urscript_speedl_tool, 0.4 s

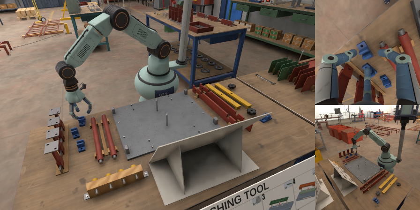R -441 605 795, 0 100 1, 72 0 -70, 58, tips 0 -37 147, 32 18 147, -32 18 147. Base. Camera 676, -2 58 81, 100 4 0

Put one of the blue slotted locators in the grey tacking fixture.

speedl(in_tool([-0.008, -0.003, 0.076, 0.01, -0.03, 0.00]), a=5)
rq_move(175)
set_thumb([0.000, 0.021, 0.000])
set_index([-0.016, -0.008, 0.000])
set_middle([0.016, -0.008, 0.000])
set_base([0.000, 0.000, 0.000])
